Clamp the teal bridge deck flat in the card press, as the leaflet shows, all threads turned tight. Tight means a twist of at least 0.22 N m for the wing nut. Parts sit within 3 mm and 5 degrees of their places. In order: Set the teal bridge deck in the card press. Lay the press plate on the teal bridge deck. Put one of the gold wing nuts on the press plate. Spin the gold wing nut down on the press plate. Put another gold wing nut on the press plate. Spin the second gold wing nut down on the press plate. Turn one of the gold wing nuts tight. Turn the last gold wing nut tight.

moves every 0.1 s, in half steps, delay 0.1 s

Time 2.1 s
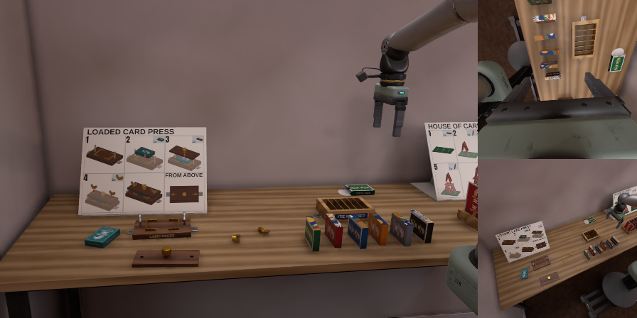C516 R607561542500600500487500599110e633476459

hold
B504500500
B513500500
B526500500
B538500500
B548501500
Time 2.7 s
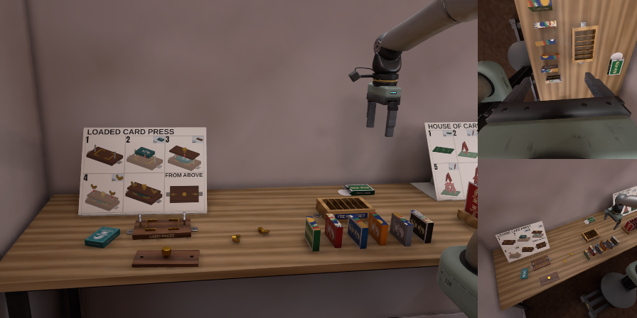C516 R597561541500600500487500599110e623476458

B555501500
B560500500
B562500500
B561500500
B557500500
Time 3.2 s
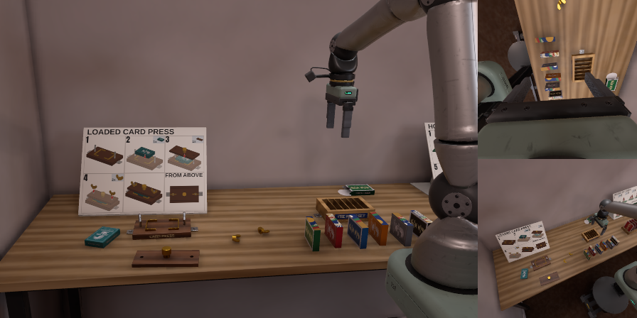C516 R564561536500600500487500599110e590476453

B551501500
B542501500
B531500500
B519500500
hold
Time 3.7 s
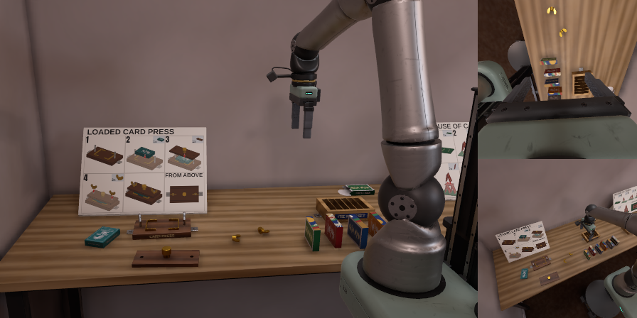C516 R543561533500600500487500599110e569476450

hold
hold
hold
hold
hold
R479504495500502503500
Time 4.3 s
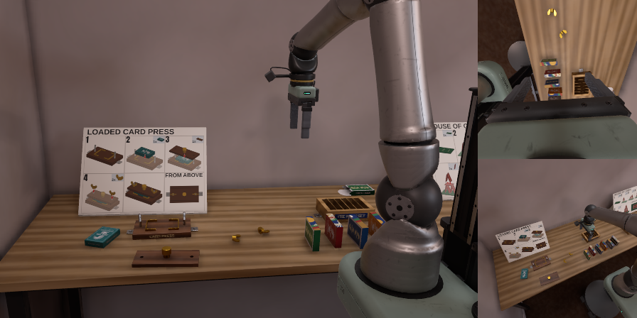C516 R544561533500600500487500599110e569476450

R454508491500504506500
R423514484500508508500
R397520481498510513500
R382526479498510515500
R378530480498512515500
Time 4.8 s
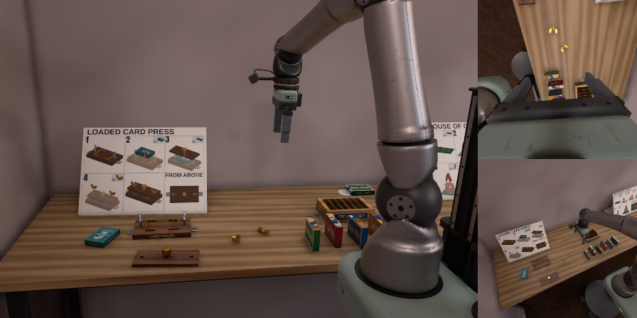C516 R524564529492600499493500600110e563477452

R376532478501512516500
R378534480501512516500
R378538480501512516500
R378542483501510516500
R380542483502510514500
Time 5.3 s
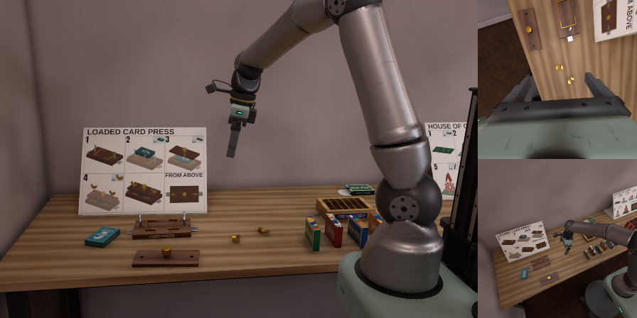C516 R490574523478598501504500600110e549482455

R382546484502510514500
R383550486502510514500
R383552489502510514500
R386556489501510513500
R389562492502508511500
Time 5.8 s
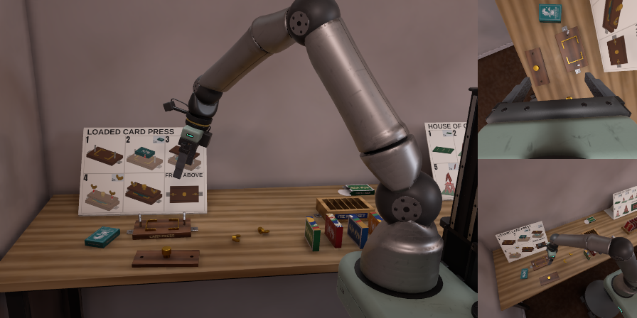C516 R457588518467594505514500599110e531493458

R393566493502508511500
R394570495502508511500e429566509
R400576498504506510500
R404584499503506509500
R412588502503506509500
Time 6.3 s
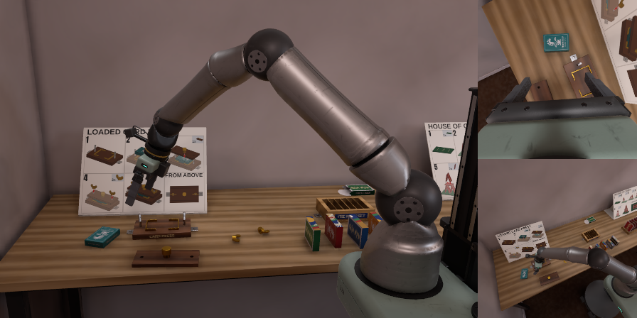C516 R428608516459591509521500598110e511512462

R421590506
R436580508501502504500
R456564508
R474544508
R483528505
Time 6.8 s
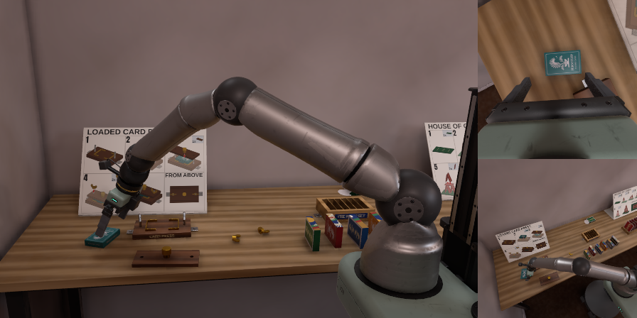C516 R411629517457590510524500597110e500533465

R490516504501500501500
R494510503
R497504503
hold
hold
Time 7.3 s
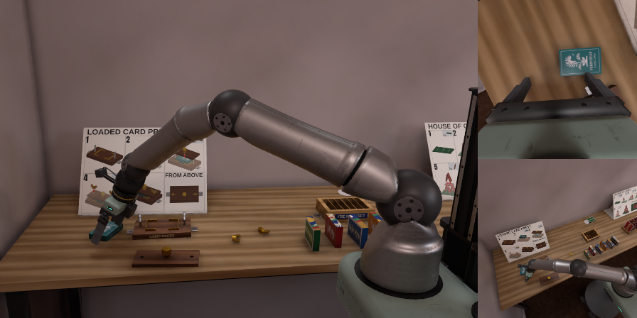C516 R409632518456589511524500597110e499536466

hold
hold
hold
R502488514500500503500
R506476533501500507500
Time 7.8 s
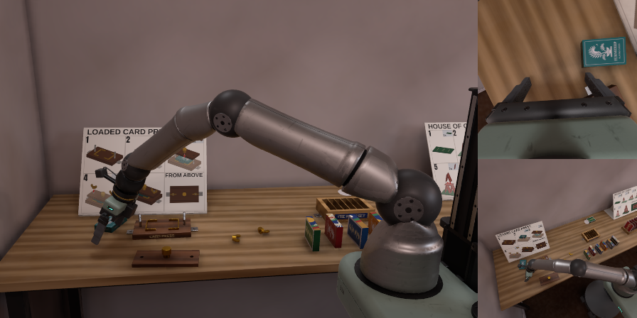C516 R409632518456589511523500597110e499535467

R510472567502502511500
R512476592504502516500
R512488592504502516500
R507498572504500513500
R500504547503500509500
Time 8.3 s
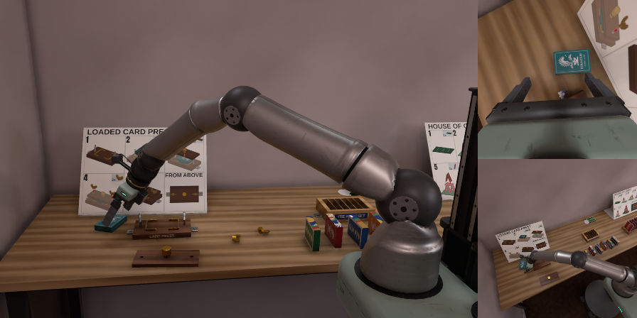C516 R412627538446583514525500597110e506536481

R497508530
R495508515501500504500
R496508507
hold
hold
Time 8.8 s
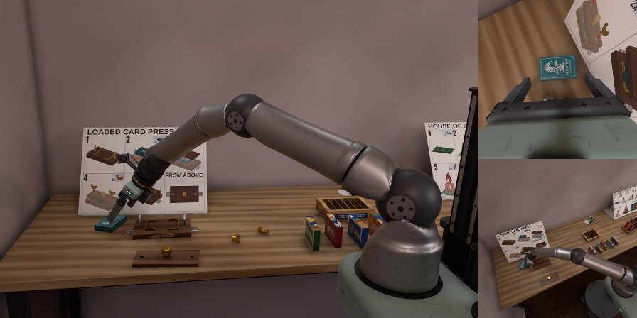C516 R411628544442581514525500597110e507540484

hold
hold
R491514503
R481528506500502497500
R476538506
R473534506
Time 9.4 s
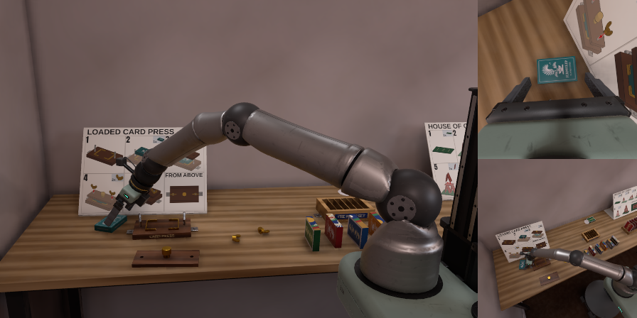C516 R407633545444581515525500597110e504548484

R480528505
R487520504
R491510503
R496506501
R497504500
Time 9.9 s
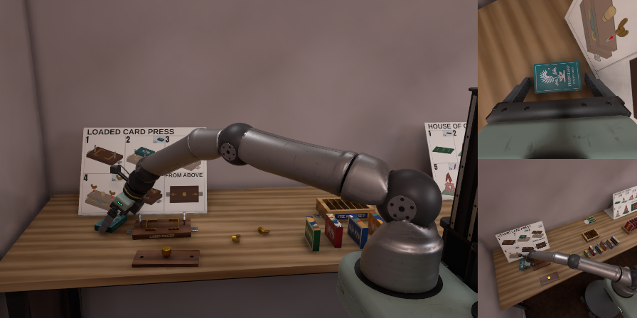C516 R404638546444581515525500597110e502557485

hold
hold
R501500501500500500460
R501500501500500500460
R500500500500500500460
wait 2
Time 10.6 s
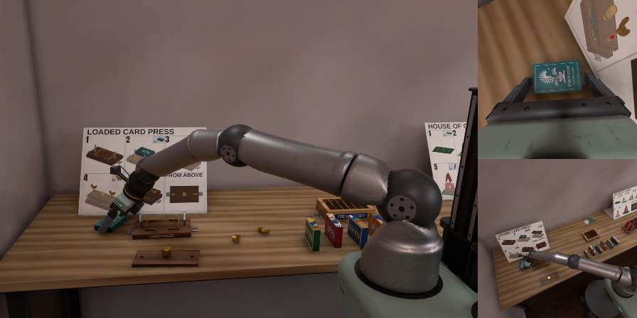C516 R404639546444581515525500597110e502558485

hold
R500500500500500500460
R500500500500500500490
R500500500500500500490
R500500500500500500490
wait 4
R501482499
R502466493500496500500
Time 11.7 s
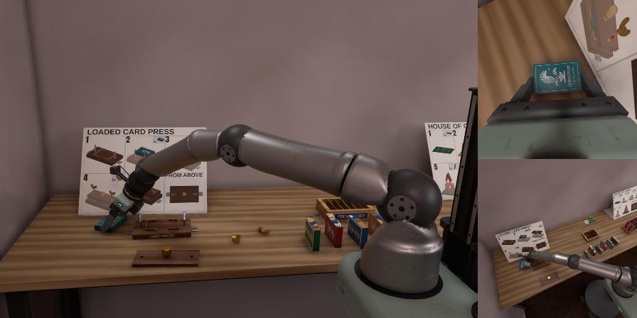C516 R404638546444581515525500597090e503556485

R508458468500482500500e506444495
R515464440500466500500e516426496
R523470410500450500500e527422505
R528484392500438500500e529436511
R530492382497434500500
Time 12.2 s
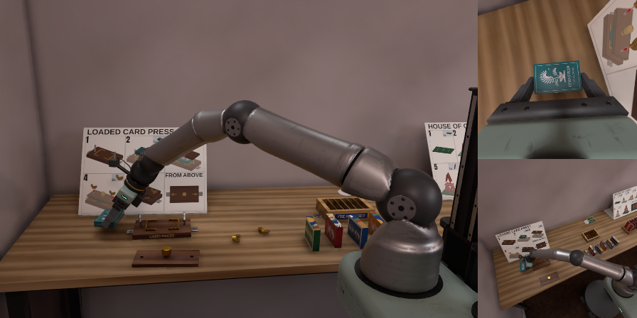C516 R408629531442581498495499600090e508538485

R531500381497434500500
R534512387499436499500
R531522395499440499500
R524530420499454499500
R516534450499470499500
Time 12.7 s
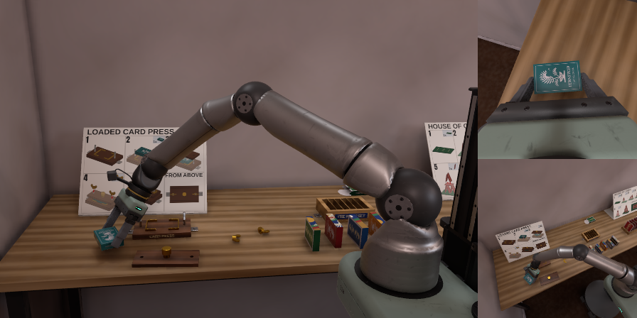C516 R416632500453581466441500580090e511534486

R508530476500486500500
R503524494500496500500
R501516499
R500510500
hold
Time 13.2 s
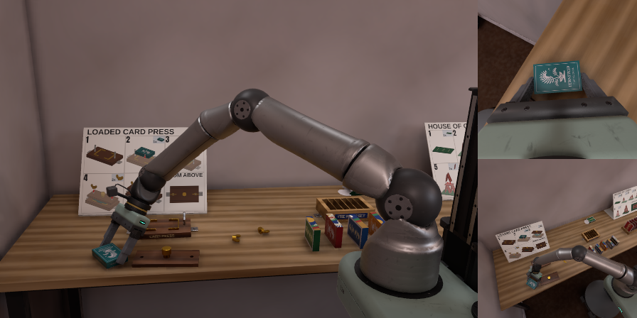C516 R418638496457581461433500574090e510538487

hold
hold
R500500500500500500518
hold
hold
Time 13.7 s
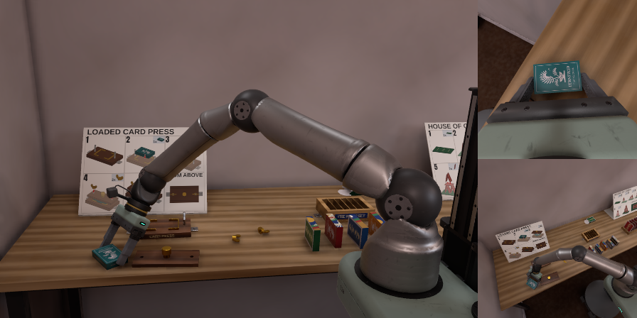C516 R418639496457581461433500574108e510538487

hold
R500498500
R500482500
R500464500501504499500
R497460503504524493500
R494468503510548485500
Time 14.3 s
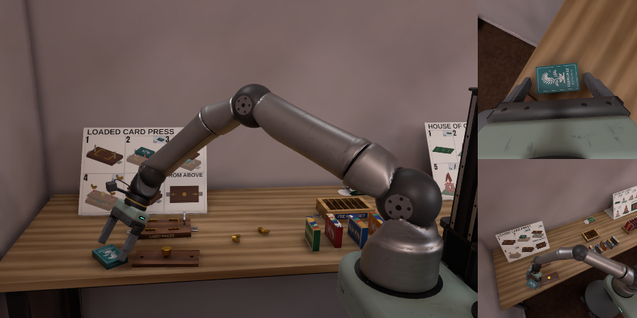C516 R418633496456583466439500580108e510532484

R496480504514568474500
R498486504511584465471
R498488504507590463500
R499488501503590465500
R500492500497590465500
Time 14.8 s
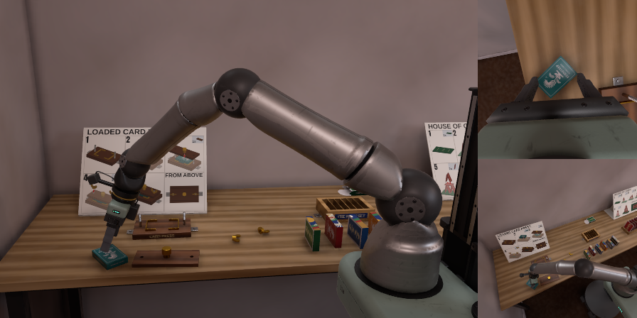C516 R417628497472596502512502599079e500526454

R502494496491588464500
R502496493490576471500e468568478
R502498493489558480500
R500500494491538487500
R501502499493524493500
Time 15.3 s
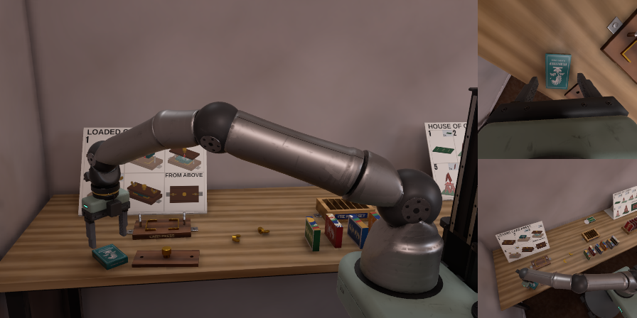C516 R417627496498600503569500573079e492541449

R501502499496516496500
R499500499497510497500
hold
hold
hold
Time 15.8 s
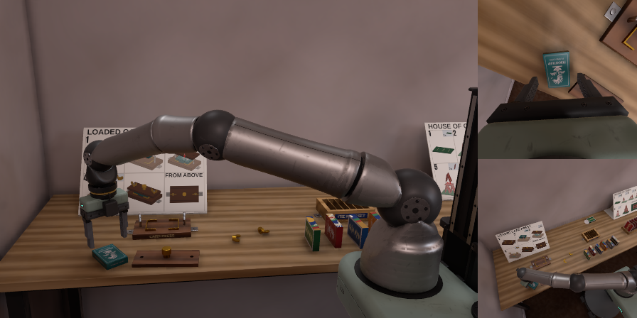C516 R417627495501600501575499566079e492544450

R501516501499498501500
R501534501
R501544501
R500542500
R500534500
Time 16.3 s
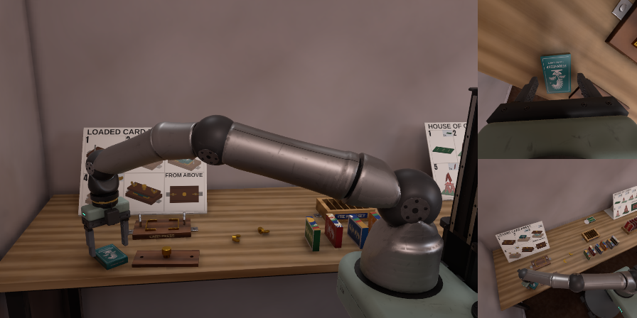C516 R418635496500600500574500567079e491548451

R500524500
R501516501
R501510501
hold
hold
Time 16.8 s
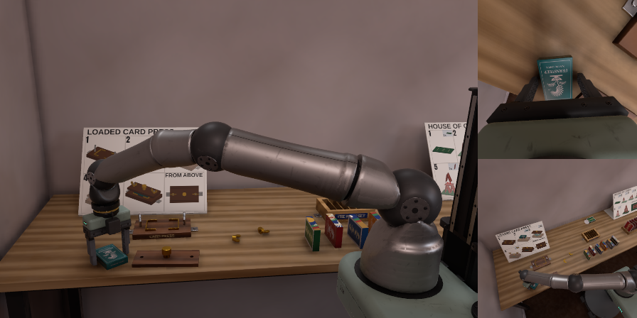C516 R418640496500600500574500567079e490550452

R500500500500500500460
R500500500500500500460
R500500500500500500460
R500500500500500500490
R500500500500500500490
R500500500500500500490
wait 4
R500482500
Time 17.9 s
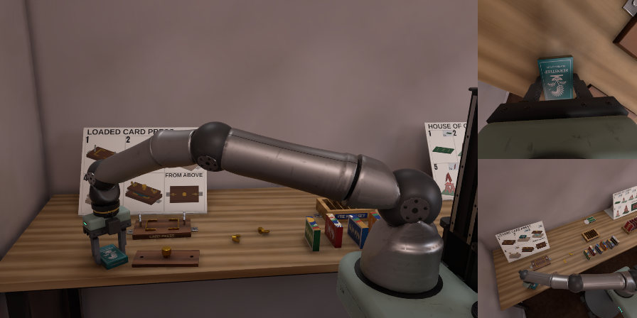C516 R418640496500600500574500567058e491550452

R503460506500496500500
R515440525500484500500
R528434545500472500500
R544438565500458500500
R554450578500446500500e524456538
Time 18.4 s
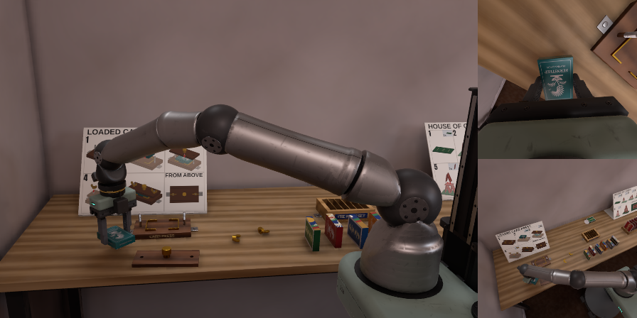C516 R424625505500600500558500581058e495538456

R559462590500440500500e527466546
R560472591500438500500e526476555
R560482591500440500500
R556494587500442500500
R544504571500454500500
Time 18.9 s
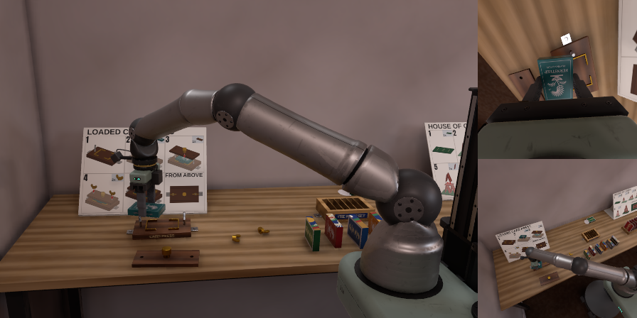C516 R440618530500600499504501600058e502532471

R534512551501466499500
R520514530501478499500
R511514517500490500500
R504512507501496501500
R503508503501498501500
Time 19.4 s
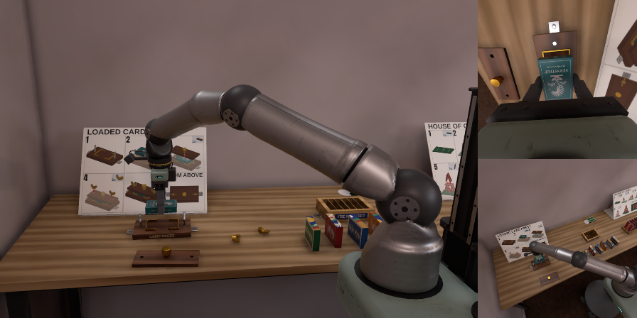C516 R445622538500600500486500599058e504534476

R500504500
hold
hold
hold
R499514501507500507500
R497530500515500513500
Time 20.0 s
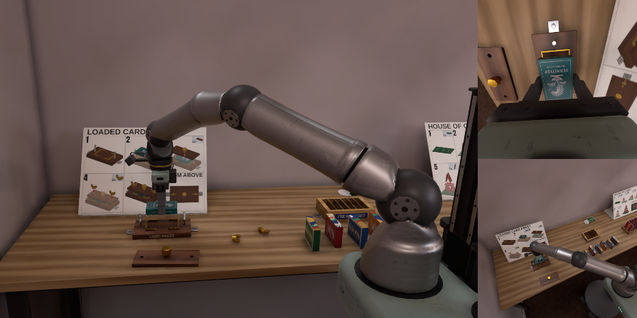C516 R445623539499600501485499599058e504533476

R499536499512500510500
R500536497508500506500
R500528500
R501516499
R504510499
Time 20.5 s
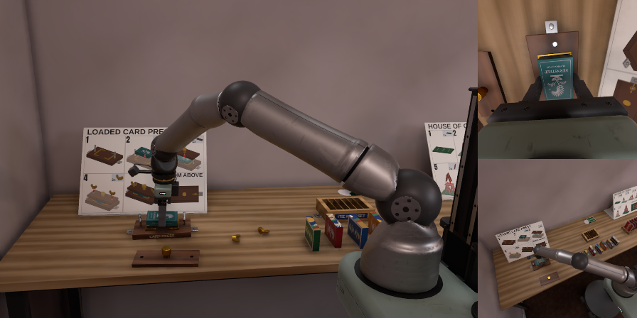C516 R445632538492599509486490598058e504532473

R507506496497500497500
R503506497492500494500
R501510499488500490500
R500512500489500488500
R499512501490500490500
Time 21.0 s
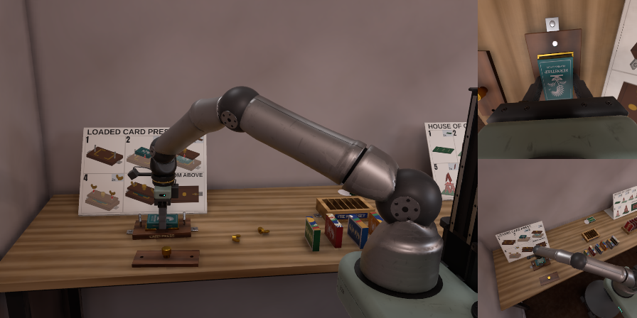C516 R445634538497600503486496599058e503538477

hold
hold
hold
hold
R500500500500500500515
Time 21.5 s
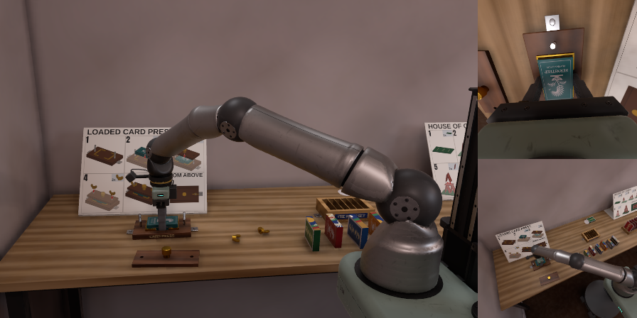C516 R445635538500600500486500599058e503541478

hold
hold
hold
R500490500
R500470500
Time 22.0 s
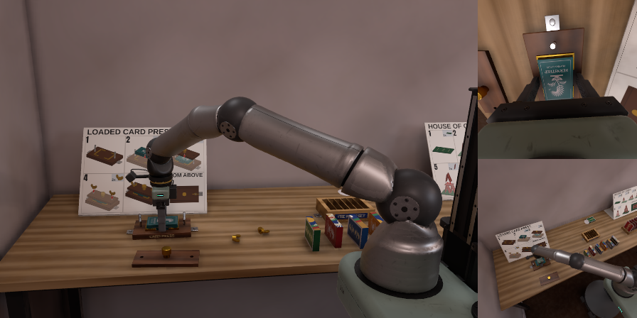C516 R445635538500600500486500599073e503540478

R502452487
R507444466
R515450437500504500479
R523460405500506500500e509414421
R528474384499508499500
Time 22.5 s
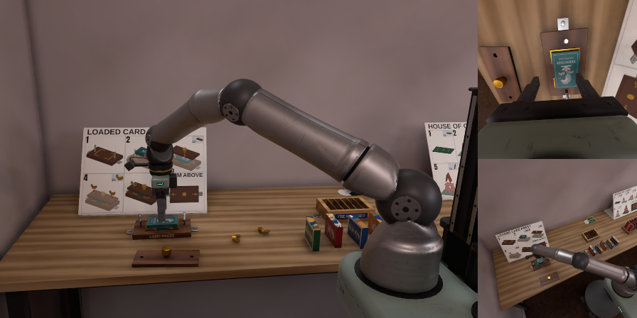C516 R447622528500600500488500599052e505523466

R530488379499508499500
R527500393499506499500
R520510413499504499500
R513516441499504499500
R510518464
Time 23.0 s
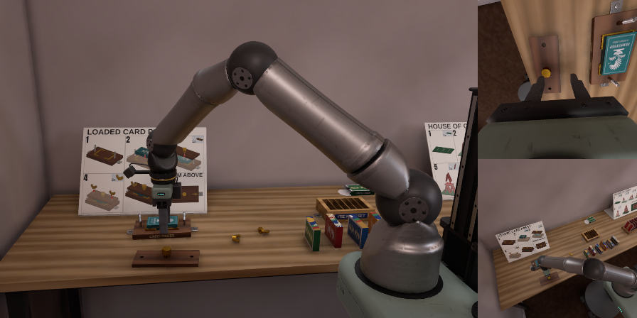C516 R455621500500600500493500600052e509510450

R505516482
R500512492500500500500
R500508497
hold
hold
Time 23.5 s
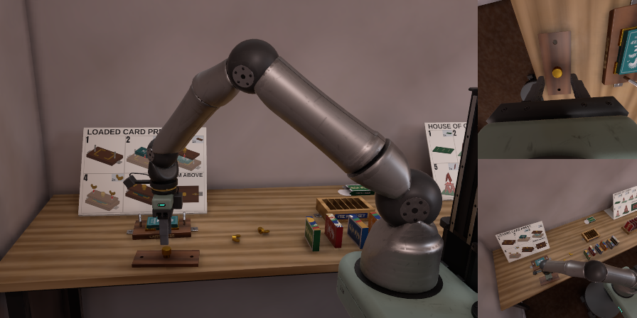C516 R455625496500600500494500600052e509510449

hold
R499514501
R499530501
R500536500501502499500
R500536500
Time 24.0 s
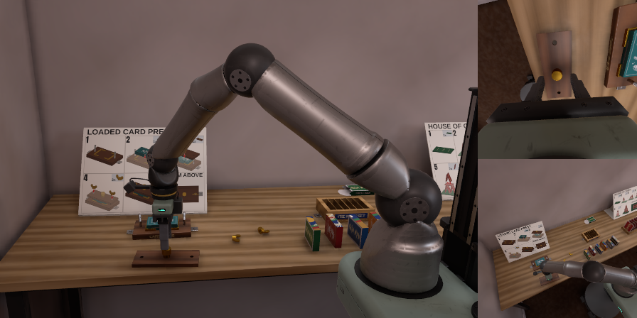C516 R455630496501600500495500600052e507513450

R499528499
R500520500
R500512500
R500508500
hold
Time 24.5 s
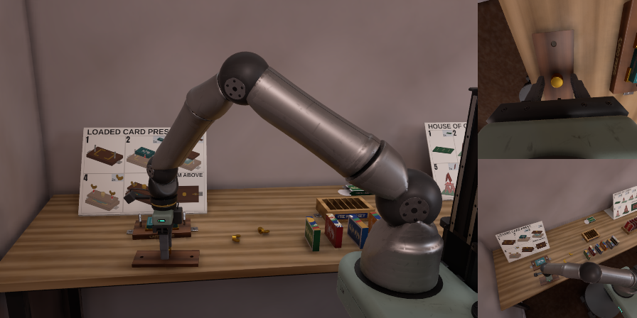C516 R455635496501600500495500600052e505516450

hold
R500500500500500500460
R500500500500500500460
R500500500500500500461
hold
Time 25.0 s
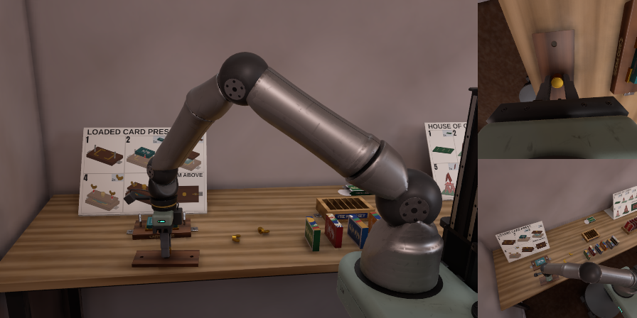C516 R455635496501600500495500600024e505516450

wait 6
R501500501
hold
hold
hold
R501480501
R500458506e513480491
R492438529500498500500e514480501
R485430557500496500500e512490519
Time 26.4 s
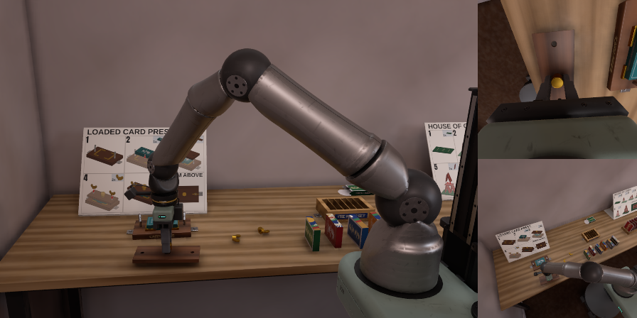C516 R455629497501600500495500600024e507513450

R480434587500494500500
R475446602500494500500
R473464612500494500500
R473476612501494501500
R478492594501494501500
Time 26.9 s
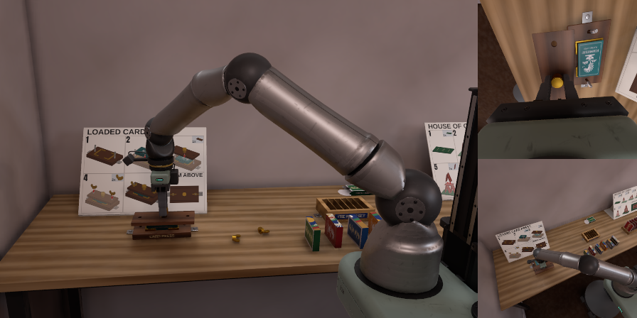C516 R449615524501600500489500599024e506522467

R483504570
R489510543500498500500
R493512525500498500500
R495512510
R498508504
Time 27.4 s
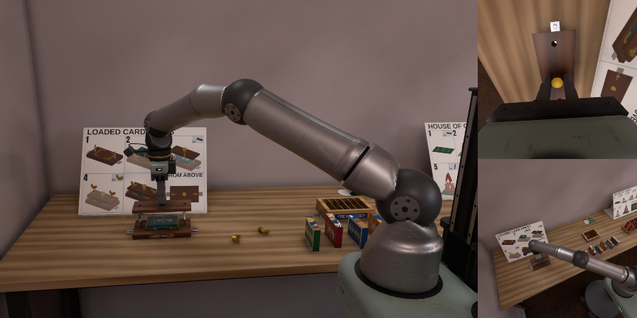C516 R445616538501600500486500599024e505532476

hold
hold
R500500500
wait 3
R500506497
R499514496
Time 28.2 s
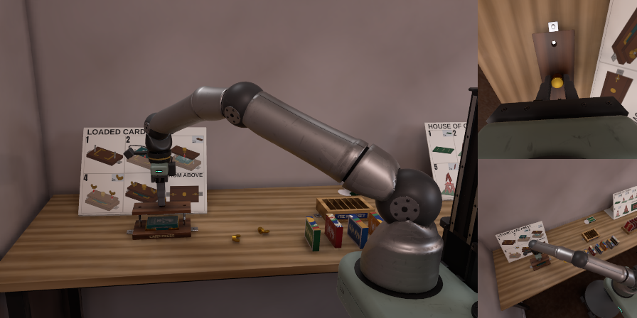C516 R445618538501600500486500599024e505532476

R497516497
R497512500
R500514500
R500522500
R500522500
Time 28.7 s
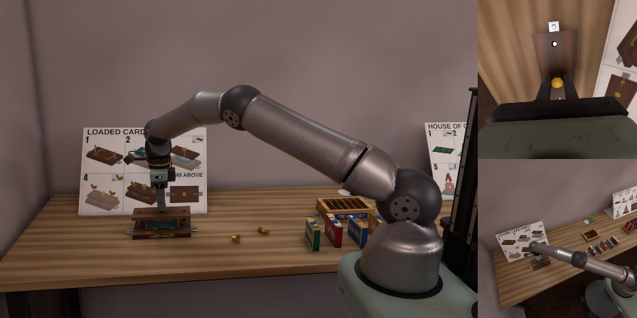C516 R445623538501600500486500599024e504535477

R500518500
R500514500
R500510500
hold
hold
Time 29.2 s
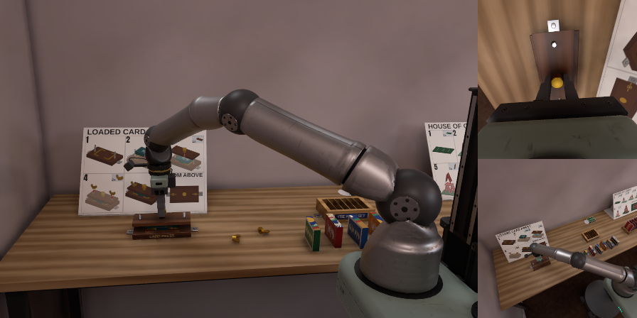C516 R445626538501600500486500599024e504537477

R500502500500500500520
hold
hold
hold
R500490500
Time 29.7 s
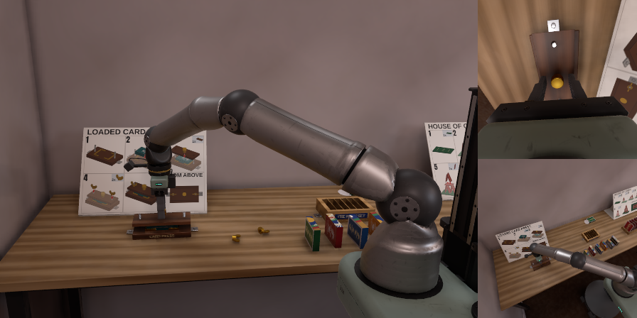C516 R445626538501600500486500599044e504537477

R500472500
R511458498500500503500
R527454494498502504500e515446481
R554462488498506507512
R584476482498508510500
